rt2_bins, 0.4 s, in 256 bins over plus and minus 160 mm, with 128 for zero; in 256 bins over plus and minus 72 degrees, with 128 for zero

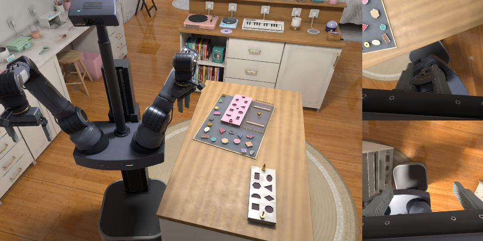R 396 -203 1284, 0 0 -100, 0 -100 0, 110. L 138 337 1205, 0 0 -100, 74 -67 0, 32. Base. Camera 1144 317 1983, -76 1 -65, 2 100 -1

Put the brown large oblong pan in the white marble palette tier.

0 128 128 128 128 128 128 0 78 166 87 128 127 148 181 128 128 128
